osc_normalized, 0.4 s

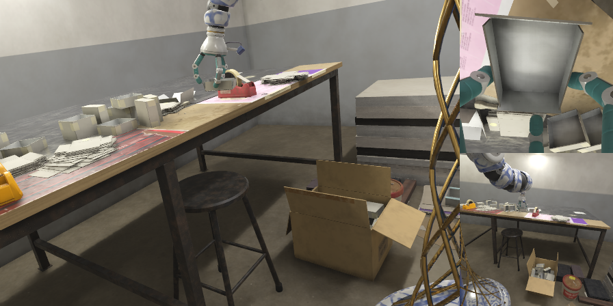R 677 467 874, 7 25 -97, -71 69 13, 79, tips 0 -58 146, 38 24 147, -35 20 147. Camera -535 587 1009, 94 -11 -32, -17 -97 -15

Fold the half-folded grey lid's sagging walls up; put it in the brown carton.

[-0.024, -0.089, 0.004, -0.078, 0.026, -0.014, 0.09, 0.000, 0.000, 0.000, 0.000, 0.000, 0.000, 0.000, 0.000, 0.000]
